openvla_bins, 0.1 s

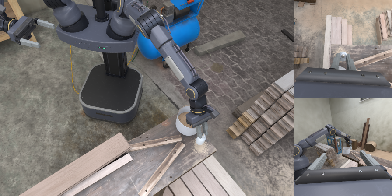R -414 -254 914, 96 26 -6, -25 79 -56, 110. L 241 155 984, 22 85 48, -87 39 -29, 20. Camera 1013, 3 -56 -83

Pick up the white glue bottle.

128 128 128 128 128 128 255 111 127 127 128 128 128 36
